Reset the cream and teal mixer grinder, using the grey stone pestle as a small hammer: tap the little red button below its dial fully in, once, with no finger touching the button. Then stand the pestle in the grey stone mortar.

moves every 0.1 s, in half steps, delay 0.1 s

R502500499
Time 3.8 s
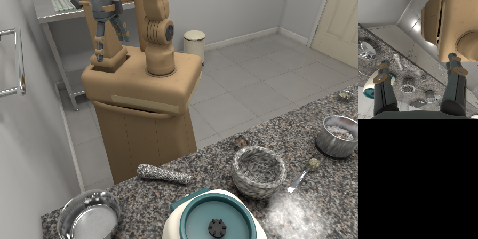C543 R452569397500600500529500596106t500437622i510562623m490562623e475523444

R507504492t500506500i500494500m500494500
R514508482500498500500t500512500i500489500m500489500
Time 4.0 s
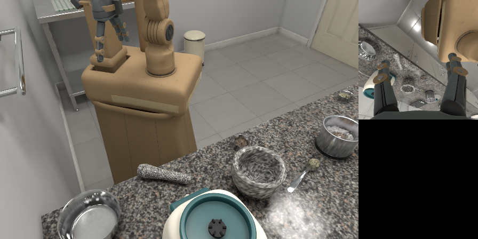C543 R453569396500600500529500596106t500438623i510561624m490561624e475523443

R526518466500488500500t500511500i500489500m500489500
R539530446502472499500t500509499i500490499m500490499
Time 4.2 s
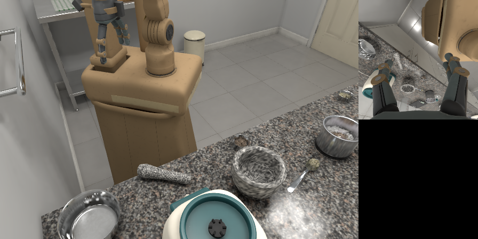C543 R455571393500600500525500597091t500447623i510552624m490552624e474523441

R546540434502450499500t500507499i500490499m500490499
R551544429502426499500t500506500i500489500m500489500
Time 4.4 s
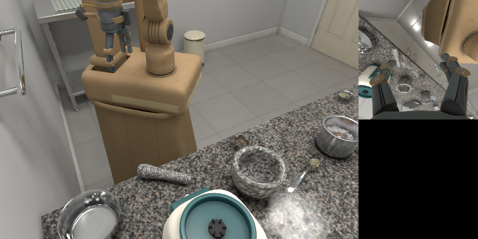C543 R460576386500600501507499600080t500452622i510546623m490546623e474525436

R550544432504412498500t500506500i500489500m500489500
R547544436504408498500t500506500i500495500m500495500
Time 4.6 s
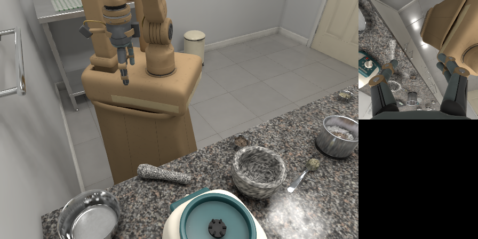C543 R465580378500600504474496597071t500455622i510540623m490540623e474527429

R544544439503406496500t500507500i500495500m500495500
R541544443503406496500i500499500m500499500
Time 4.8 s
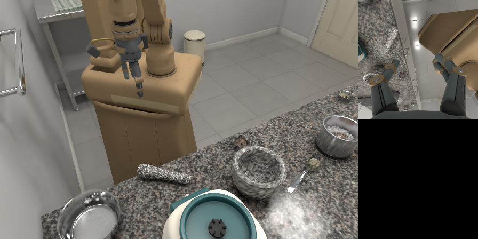C543 R470585372499600506442495581064t500459622i510537623m490537623e475530422

R540544445503406496500t500505501i500492500m500492500
R539544446503406496500t500499500i500498500m500498500
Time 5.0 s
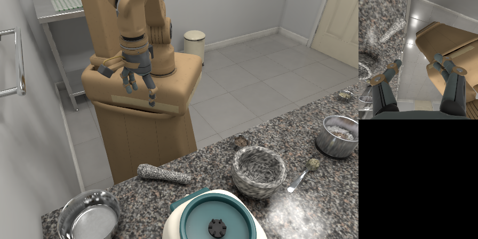C543 R474590366498600507417494556059t500461623i510535623m490535623e477534415

R538546449501406497500t500502500
R535548452501406497500t500505500i500497500m500497500
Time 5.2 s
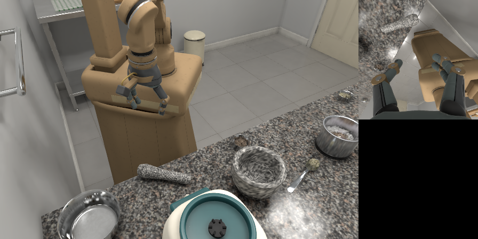C543 R478596361496600507403494523058t500461623i510533623m490533623e479539410

R532548456504406498500t500515498i500489499m500489499
R531548459504406498500t500500499i500501500m500501500
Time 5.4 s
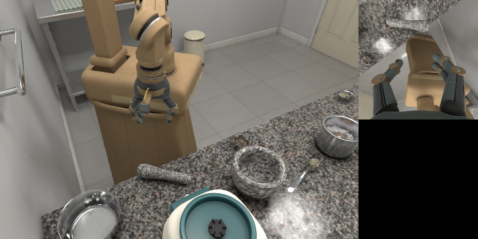C543 R482601356494600507401495488048t500467622i510530623m490530623e481545405

R528548462503406496500t500497500i500505500m500505500
R525548464503406496500
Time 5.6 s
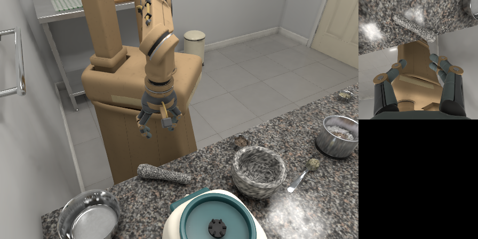C543 R485606352492599507411496454050t500467622i510531623m490531623e483551401

R522548467504404498500
R520550473504406498500
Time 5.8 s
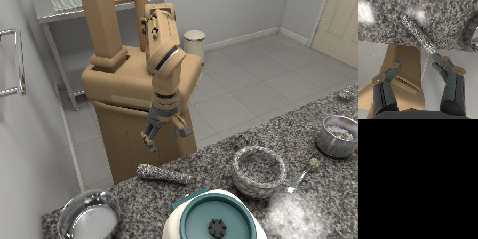C543 R487612348491599505434498425055t500465622i510534623m490534623e485557398

R517552479504420498500
R512550483502438499500
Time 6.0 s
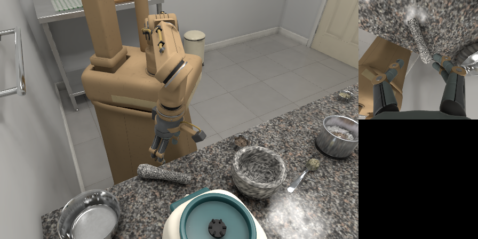C543 R489618346490599504461500408056t500465622i510535623m490535623e486561396

R507540488499460498500
R506528493499482498500
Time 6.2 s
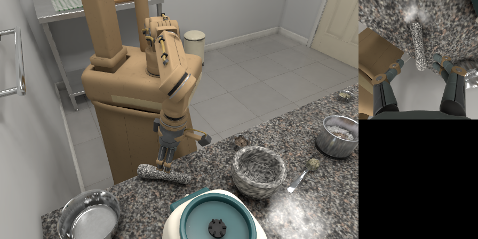C543 R490622345490599503477500403056t500465622i510535623m490535623e487563396

R503518496500494500500
R502512499500498500500
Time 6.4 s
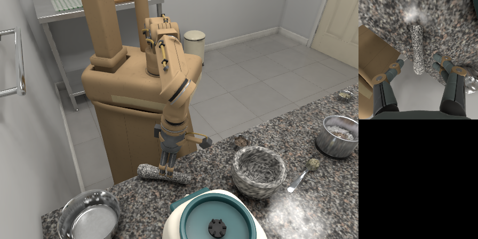C543 R490625345490599503479500402056t500465622i510535623m490535623e487565395

hold
hold
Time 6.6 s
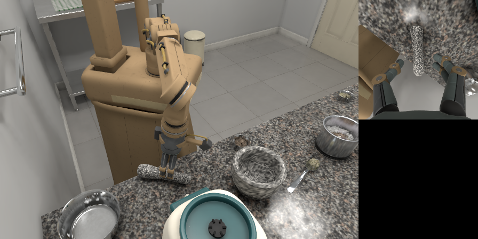C543 R490625344490599502480500402056t500465622i510535623m490535623e487564396

hold
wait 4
R500508500t500503500i500497500m500497500
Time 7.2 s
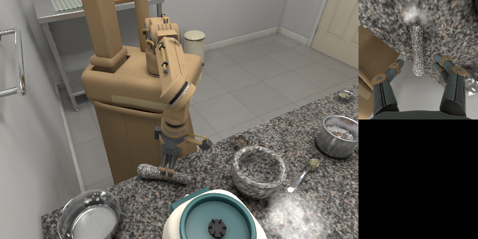C543 R490625344490599502479500402056t500465622i510535623m490535623e487564396

R498516501t500505500i500495500m500495500
R498528501t500505500i500495500m500495500
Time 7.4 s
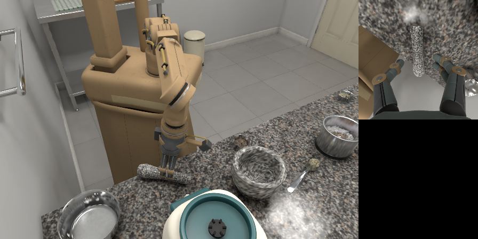C543 R490627345490599502479500402051t500467622i510533623m490533623e487565395

R498540501500498500500t500505500i500495500m500495500
R498542501t500505500i500495500m500495500
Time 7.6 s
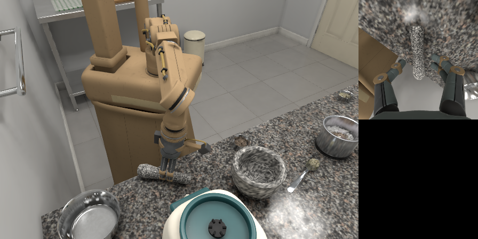C543 R489631345490599502480500402046t500470622i510530623m490530623e487566395

R498536501t500504499i500497500m500497500
R501528502t500512497i500491498m500491498
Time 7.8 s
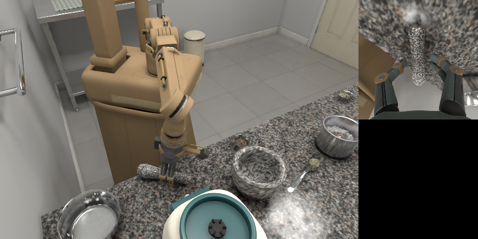C543 R489636345490599502480500402040t500473622i510527623m490527623e487567395

R503520501t500503500i500498500m500498500
R502512499t500498501
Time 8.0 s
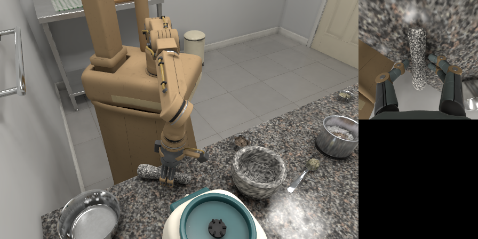C543 R489638345490599502480500402030t500479621i510523622m490523622e487568395

R502506499
hold
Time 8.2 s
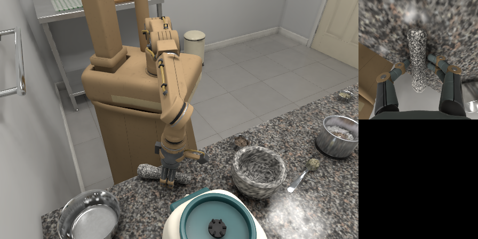C543 R489639345490599502480500402036t500475622i510525623m490525623e487569394

Ri500501500m500501500
Rt500503500i500497500m500497500
Rt500509500i500492500m500492500
Rt500512500i500488500m500488500
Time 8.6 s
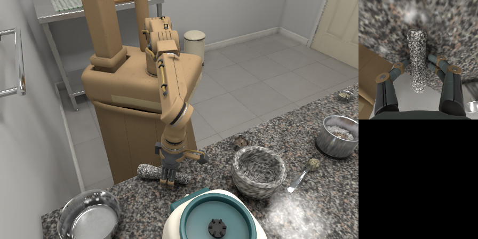C543 R489639345490599502480500402034t500475622i510524623m490524623e487569394

Rt500507500i500494500m500494500
Rt500507497i500496498m500496498
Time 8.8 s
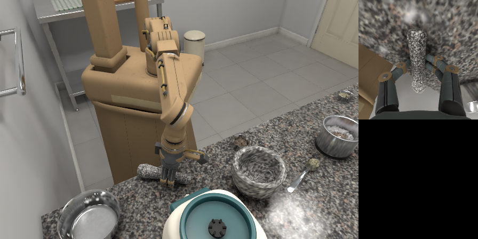C543 R489639345490599502480500402023t500481623i510518624m490518623e487569394

Rt500517492i500488495m500488495
Rt500527485i500480491m500480491
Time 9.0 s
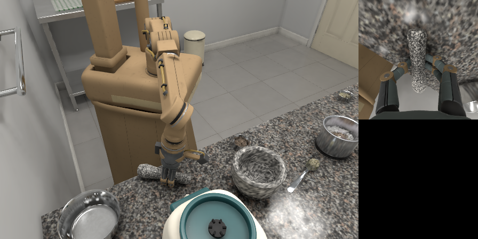C543 R489639345490599502480500402022t500482622i510518623m490518623e487569394

Ri500479491
Rt500527486i500478491m500478491
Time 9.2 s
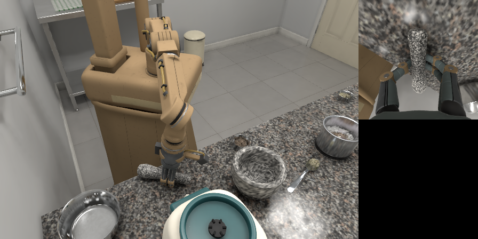C543 R489639345490599502480500402020t500483621i510518623m490518622e487569394

Rt500526486
hold
hold
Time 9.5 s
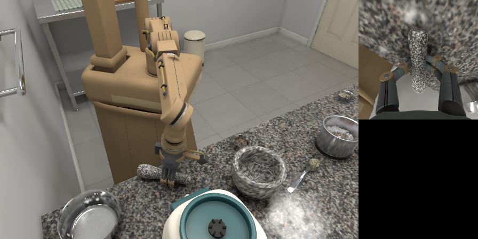C543 R489639345490599502480500402020t500483621i510518623m490518622e487569394

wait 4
R502494499
R502488499499498503500
R495482498502484504500
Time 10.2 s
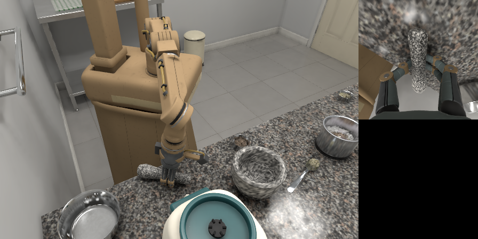C543 R489638345490599502480500402020t500483621i510518623m490518623e487568395

R490478498503466505500
R490480498504448509500
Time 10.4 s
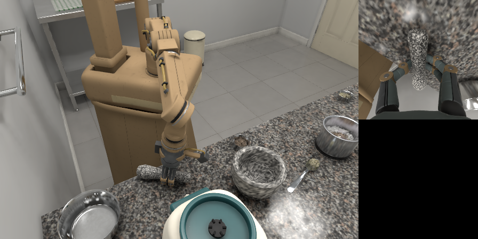C543 R488636344488599502489501401020t500483621i510518622m490518623e487567395

R490484498508436512500
R491488495509434514500
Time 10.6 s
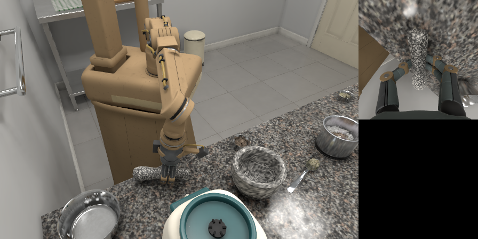C543 R487634344484599501511502401020t500483621i510518622m490518623e487567395

R489490496506432513500
R490492498506432513500
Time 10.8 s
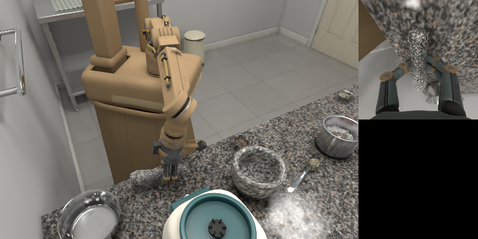C543 R485633343480598499536506407020t500483621i510518622m490518623e488565396

R488492499506432513500
R488492497508432512500
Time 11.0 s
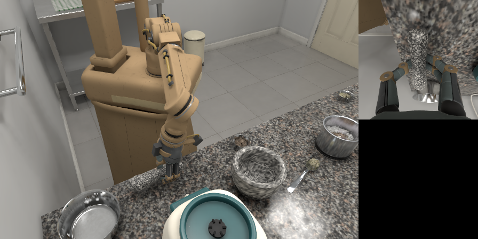C543 R484633343476597495559511420020t500483621i510518622m490518623e488562396

R487492495508434512500
R487494495507434514500
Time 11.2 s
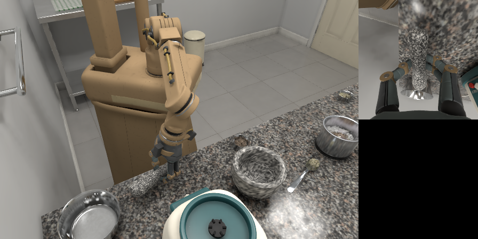C543 R482632343474596491577516438020t500483621i510518622m490518623e488560397

R488494497507432514500
R489494496506432513500
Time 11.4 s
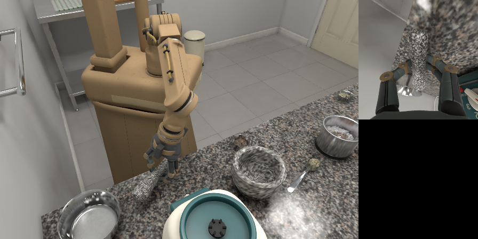C543 R480632342471595487589521461020t500483621i510518622m490518623e488557398

R489496496506434513500
R491496495508434512500
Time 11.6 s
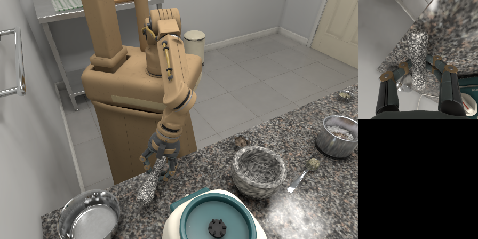C543 R479631341471594481595526486020t500483621i510518622m490518623e487555399

R491496495508434512500
R492496497505436511500
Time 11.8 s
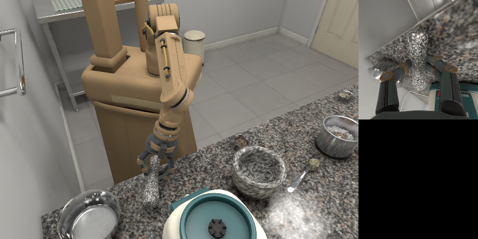C543 R478631341472593477594531511020t500483621i510518622m490518623e486553400

R494496496504444509500
R497498495503464507500
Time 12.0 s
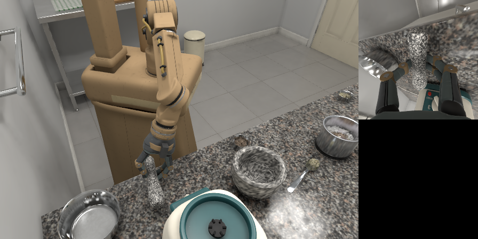C543 R477631340475593473588534534020t500483621i510518622m490518623e485551401

R500498496502482504500
R501498497501492502500
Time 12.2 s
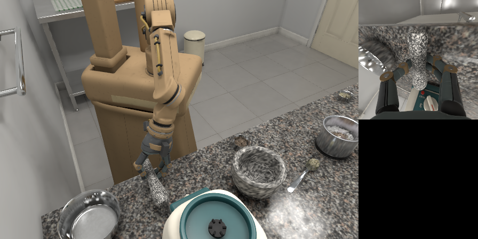C543 R477631339476593471582535544020t500484621i510518622m490518623e484551401

hold
hold
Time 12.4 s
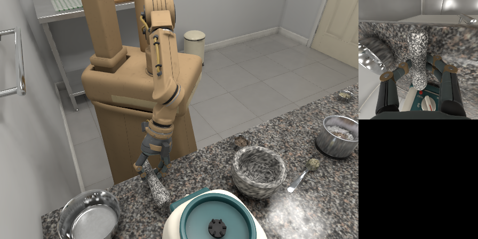C543 R476631339476593471581536546020t500483621i510518622m490518623e484551401

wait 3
Rt500525487i500478491m500477490
hold
hold
R512498483
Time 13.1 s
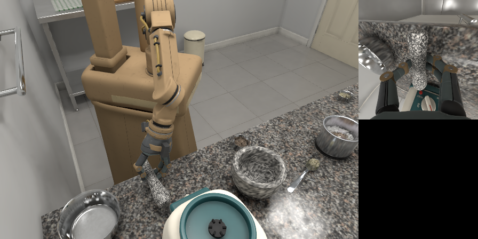C543 R476631339476593471581536546020t500483621i510518622m490518623e484551401

R520498468
R521498466
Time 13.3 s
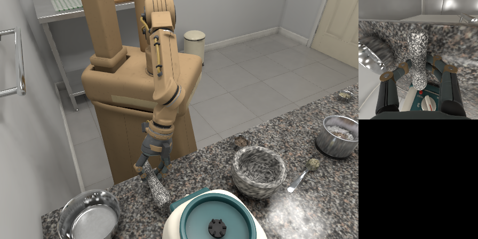C543 R478631337476593471581536546020t500483621i510518622m490518623e485554399

R519498471
R516498477
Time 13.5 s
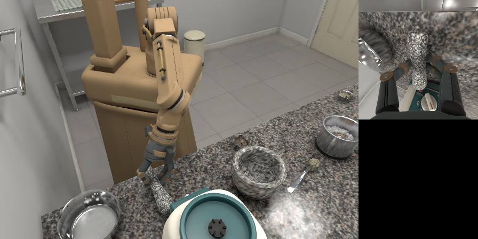C543 R480631333476593471581535546020t500483621i510518622m490518623e486558398

R512498483
R508496489
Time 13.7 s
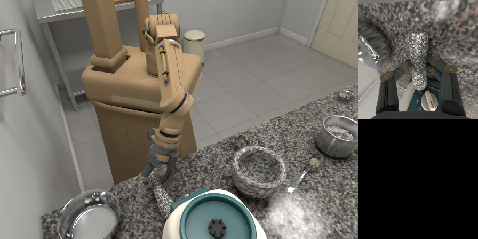C543 R481631331476593471581535546020t500483621i510518622m490518623e487561397

R506496493
R497498508
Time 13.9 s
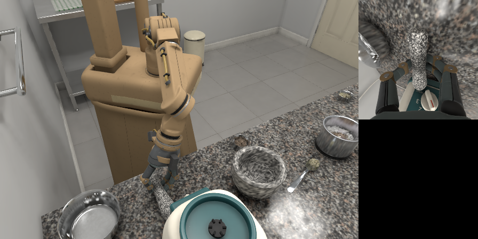C543 R482631330476593471581535546020t500483621i510518622m490518623e487562396

R486498527
R480498536
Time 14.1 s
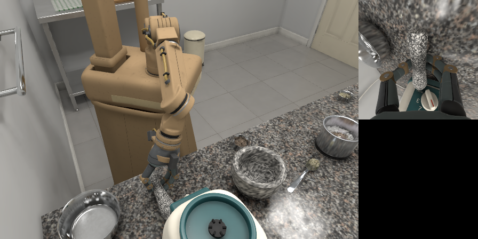C543 R481631332476593471581536546020t500483621i510518622m490518623e486557398

R481498535499500498500
R491498522
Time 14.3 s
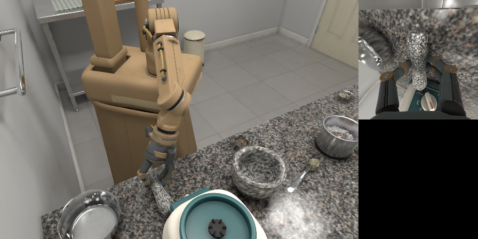C543 R478631336476593470581536546020t500483621i510518622m490518623e485553400

R498498510
hold
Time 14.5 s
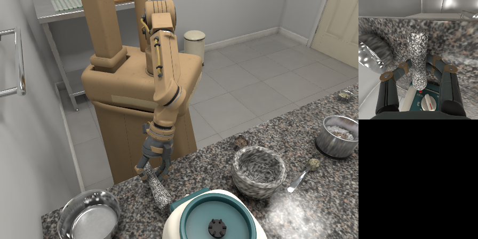C543 R477631338477593470581535546020t500483621i510518622m490518623e485552401

hold
R505482502
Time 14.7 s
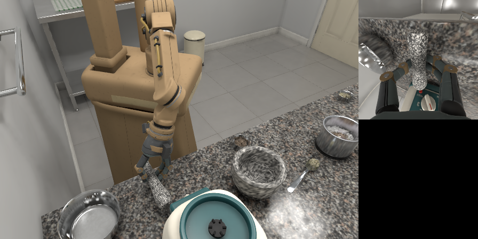C543 R477631338477593470581535546020t500483621i510518622m490518623e485552401

R509462505499498503500
R520436508500490513500
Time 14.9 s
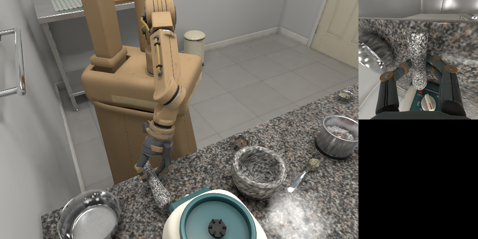C543 R478628338477593470581535546020t500483621i510518622m490518623e485550402

R531418510500480524500
R537422509500470538500
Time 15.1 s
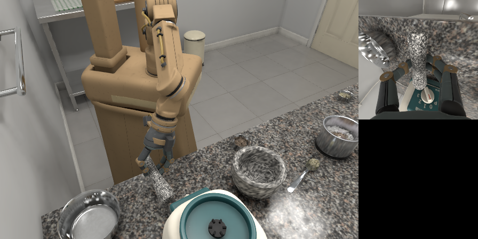C543 R480621339472591469576541551020t500483621i510518622m490518623e488546405

R539436508500464547500
R542446504501460548500
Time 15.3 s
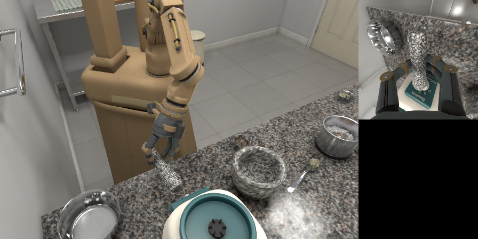C543 R484612340462586465562551559020t500483621i510518622m490518623e492544408

R543454502501460548500
R546458503501460548500
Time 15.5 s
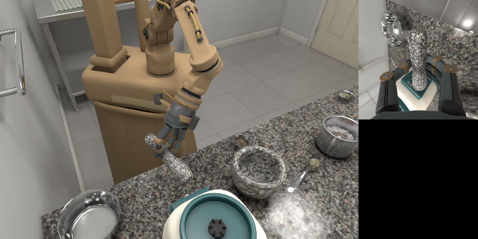C543 R488607340453578459541561568020t500483621i510518622m490518623e497543410

R547462502501460548500
R549466501499460549500
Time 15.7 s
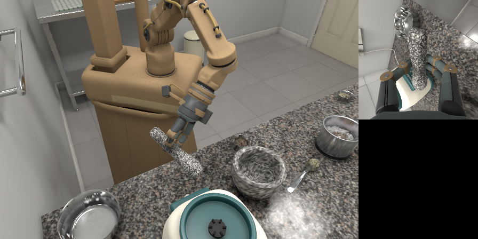C543 R493602341446569451518566573020t500483621i510518622m490518623e501544412

R550470503499462549500
R552474502501462548500
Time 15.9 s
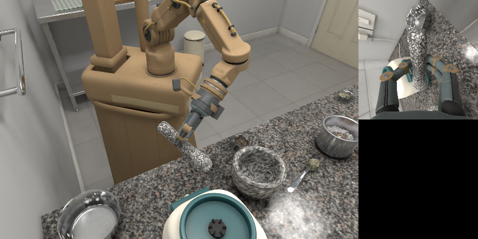C543 R498598341442558443494567574020t500483621i510518622m490518623e505545414

R553476499501460548500
R555478498500460547500
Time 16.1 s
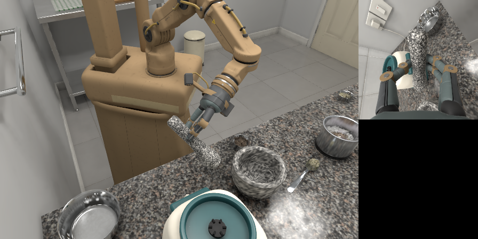C543 R504595341441547434471563571020t500483621i510518622m490518623e508546415

R555482500500460547500
R555486500501460548500t500525488m500476489
